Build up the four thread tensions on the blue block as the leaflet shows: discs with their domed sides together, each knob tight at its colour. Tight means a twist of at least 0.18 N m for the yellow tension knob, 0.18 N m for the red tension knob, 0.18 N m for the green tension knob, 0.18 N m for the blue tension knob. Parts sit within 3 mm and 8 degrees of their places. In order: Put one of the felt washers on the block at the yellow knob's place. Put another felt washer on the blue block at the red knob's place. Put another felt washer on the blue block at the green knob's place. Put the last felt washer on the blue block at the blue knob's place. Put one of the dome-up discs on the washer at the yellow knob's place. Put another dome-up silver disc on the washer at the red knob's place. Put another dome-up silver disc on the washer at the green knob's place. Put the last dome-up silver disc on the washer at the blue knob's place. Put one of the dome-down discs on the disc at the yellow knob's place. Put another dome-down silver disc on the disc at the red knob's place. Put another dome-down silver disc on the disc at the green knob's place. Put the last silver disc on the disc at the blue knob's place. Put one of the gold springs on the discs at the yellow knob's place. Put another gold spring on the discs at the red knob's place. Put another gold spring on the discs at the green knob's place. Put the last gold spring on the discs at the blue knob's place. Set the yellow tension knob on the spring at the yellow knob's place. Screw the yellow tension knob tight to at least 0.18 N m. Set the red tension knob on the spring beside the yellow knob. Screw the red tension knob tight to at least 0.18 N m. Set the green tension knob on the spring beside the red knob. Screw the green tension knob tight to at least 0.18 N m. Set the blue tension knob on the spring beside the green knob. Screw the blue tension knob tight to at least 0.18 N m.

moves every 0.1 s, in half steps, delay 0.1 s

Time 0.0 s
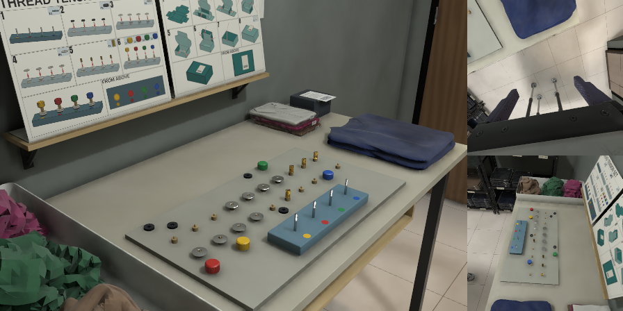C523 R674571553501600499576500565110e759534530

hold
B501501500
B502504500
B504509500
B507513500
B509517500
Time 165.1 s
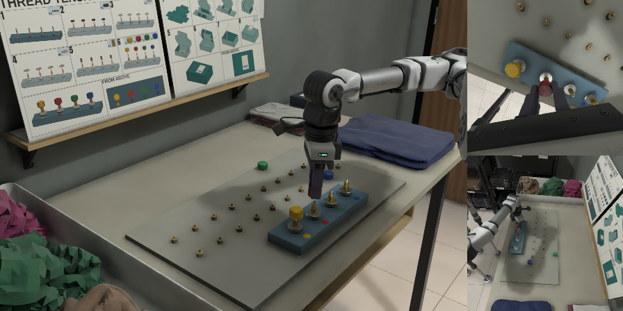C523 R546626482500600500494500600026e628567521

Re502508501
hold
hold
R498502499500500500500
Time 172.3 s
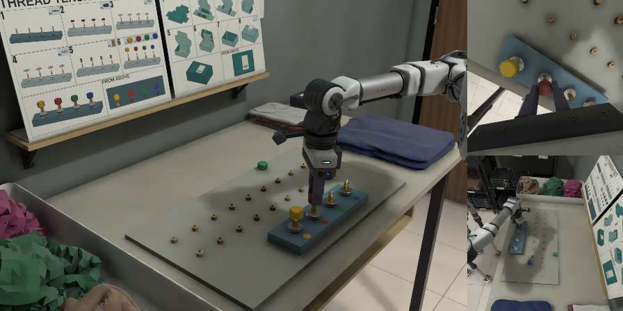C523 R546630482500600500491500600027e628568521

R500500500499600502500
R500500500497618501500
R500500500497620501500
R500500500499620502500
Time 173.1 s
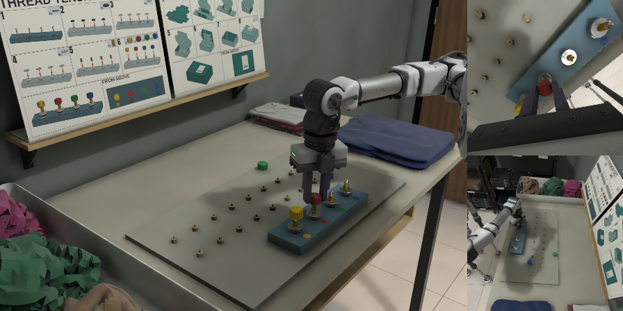C523 R546630482501600500598499518027e627569521

R500500500499618502500
R500500500499618502500
R500500500499620502500e503508499
R500500500499620502500
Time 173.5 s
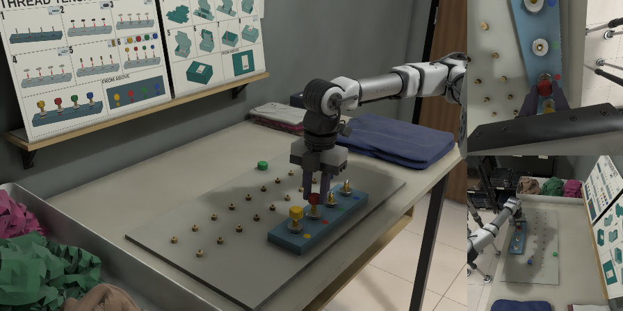C523 R546630482500600500576499435027e628569521

R500500500500620500500
R500500500500620500500e499500502
R500500500499620502500
R500500500499620502500
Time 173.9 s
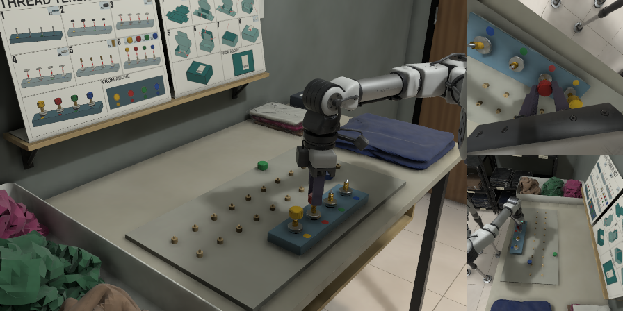C523 R546630482500600500485500401027e628570521

R500500500500620500500e499504502
R500500500500620500500
R500500500499620502500
R500500500499620502500e503506499
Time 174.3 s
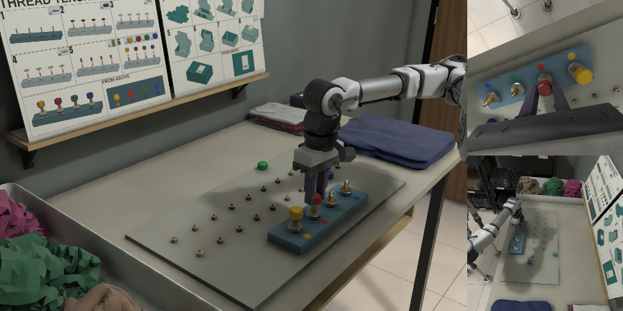C523 R546630482500600500420501440027e628570521

R500500500499620502500
R500500500499618502500
R500500500499610502510
R500500500499570502509
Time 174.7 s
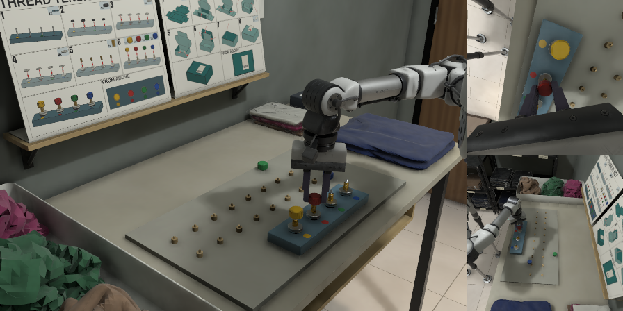C523 R546630482501600500403501525027e627571521

R500500500499526502500
hold
hold
hold
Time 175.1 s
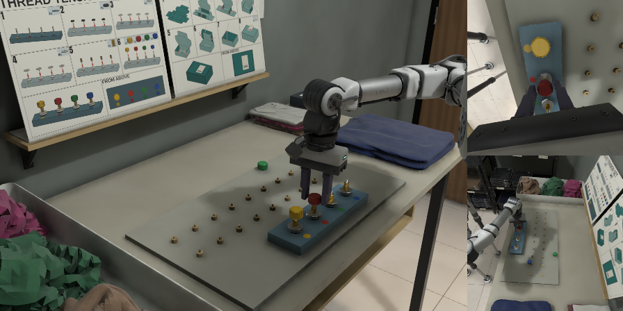C523 R546630482501600500416501554036e628571521

R500500500500492500500
R500500500500450500500e498508499
R500500500502406501500
R500500500502386501500
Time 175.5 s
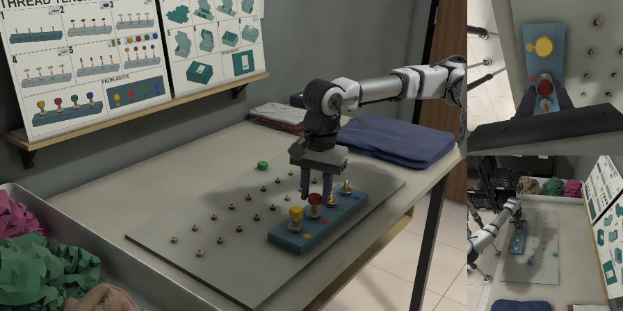C523 R546630482500600500408500540036e628572521

R500500500501382498500
R500500500501380498500
R500500500500380500500e500500500
R500500500500380500500
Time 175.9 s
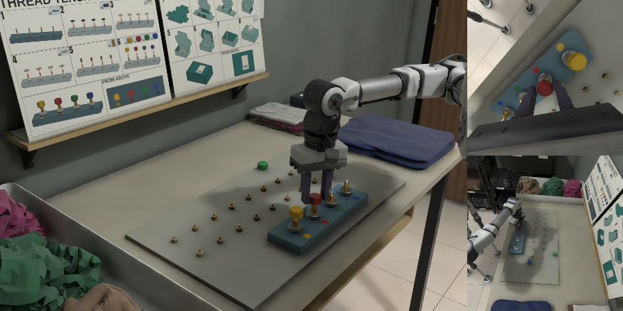C523 R546630482500600500416500446036e628570521

R500500500500380500500
R500500500502380501500
R500500500503380499500e499500502
R500500500501380498500
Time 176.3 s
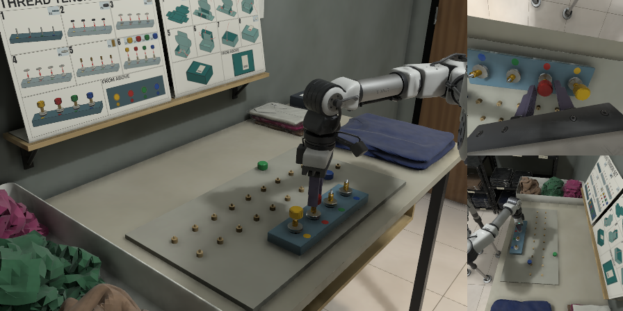C523 R546630482500600500479500402036e628570521

R500500500501382498500
R500500500500382500500
R500500500500380500500e502504501
R500500500500380500500
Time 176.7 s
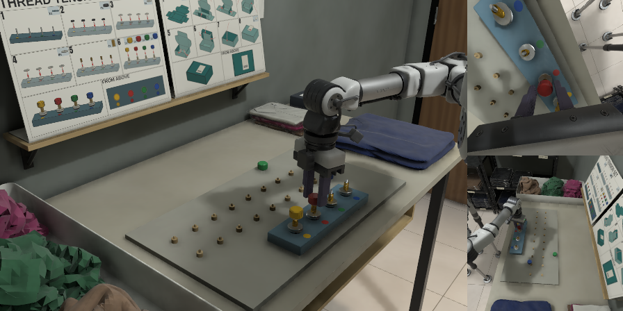C523 R546630482500600500563500422036e628569521

R500500500500380500500
R500500500503380499500
R500500500503380499500e497504501
R500500500501380498500
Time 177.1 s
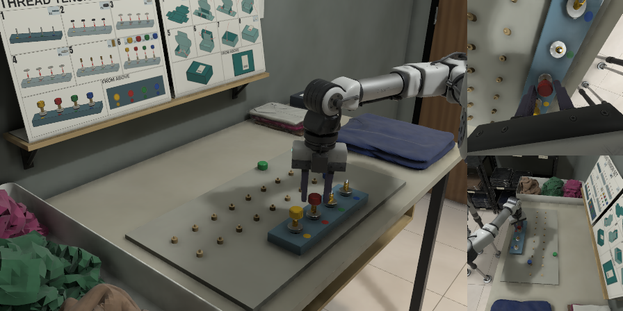C523 R546630482500600500600500501036e628569521

R500500500500382500500
R500500500500382500500
R500500500501380498500
R500500500501380498500e497500501
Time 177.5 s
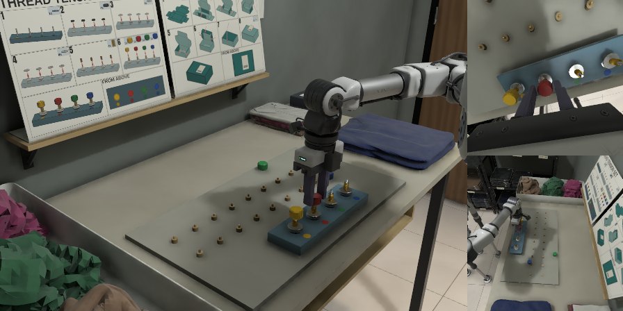C523 R546630482500600500553500585036e628569521

R500500500500388500483
R500500500500430500500
hold
R500502500500496500500
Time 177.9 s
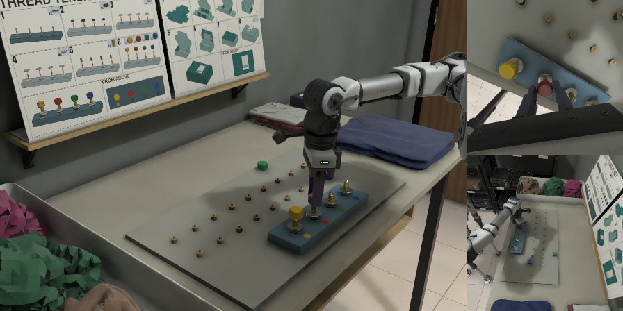C523 R546630482500600500493500600028e628569521

hold
hold
R500500500500550500500
R500500500500600500500
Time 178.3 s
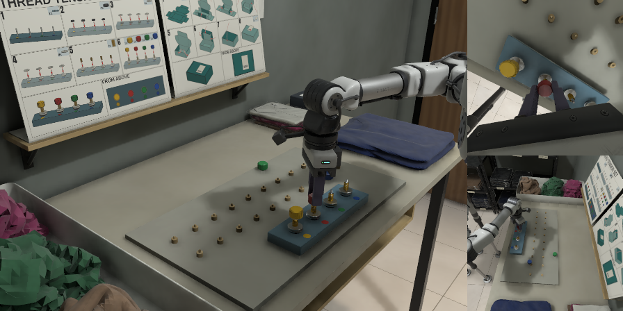C523 R546630482500600500505500600027e628569521

R500500500500618500500e499508502
R500500500500618500500
R500500500499620502500
R500500500499620502500
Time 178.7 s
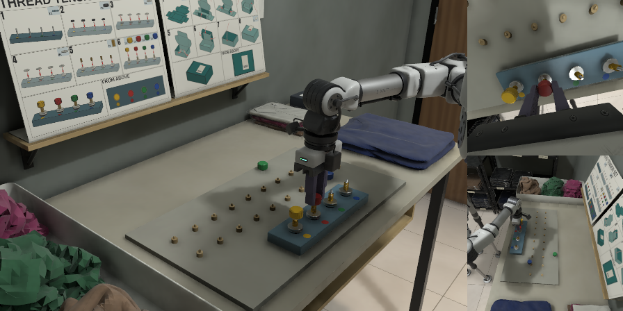C523 R546630482500600500581500559027e628569521

R500500500499620502500
R500500500499620502500
R500500500499620502500e504508500
R500500500498620504500
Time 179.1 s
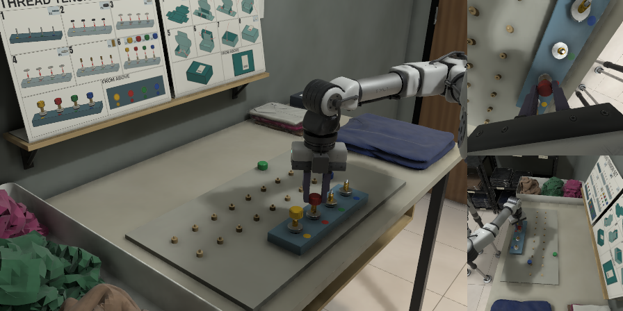C523 R546630482501600500599499485027e627569521

R500500500498620504500
R500500500499620502500
R500500500500620500500e499502502
R500500500500620500500
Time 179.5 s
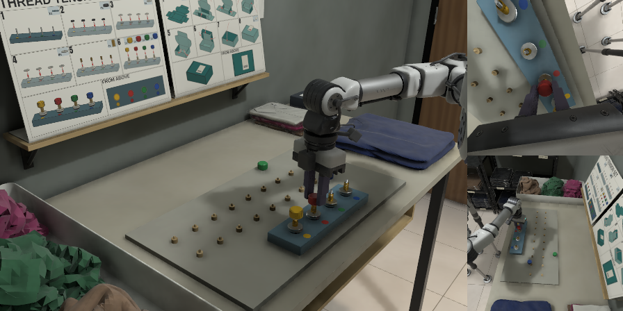C523 R546630482500600500540500408027e628570521

R500500500499620502500
R500500500499618502500e503506499
R500500500500618500500
R500500500500620500500
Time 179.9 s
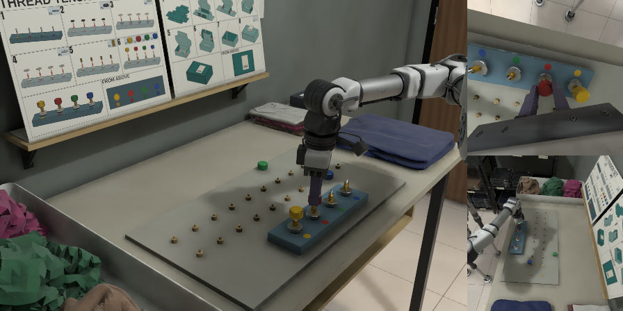C523 R546630482500600500464500407027e628570521

R500500500499620502500e503508499
R500500500499620502500
R500500500499620502500
R500500500497620501500
